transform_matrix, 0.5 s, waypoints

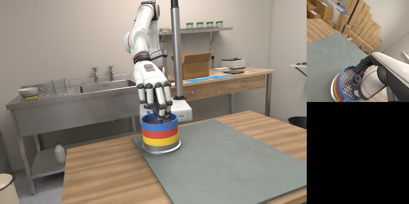R 558 -23 141, -1 0 -100, 95 30 -1, 43, tips 21 34 177, 33 99 178, 9 99 178, -14 57 94, -30 55 84. Base. Camera 1316 -67 379, -97 3 -25, 6 99 -8
matrix: -0.299 0.954 -0.010 0.558 0.954 0.299 -0.004 -0.023 -0.001 -0.011 -1.000 0.141; gripper: 0.043; thumb: 0.021 0.034 0.177; index: 0.033 0.099 0.178; middle: 0.009 0.099 0.178; ring: -0.014 0.057 0.094; little: -0.030 0.055 0.084
base: 0.000 0.000 0.000

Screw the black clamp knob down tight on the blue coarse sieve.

matrix: -0.802 0.598 -0.012 0.558 0.598 0.802 0.001 -0.024 0.010 -0.006 -1.000 0.141; middle: 0.009 0.098 0.178
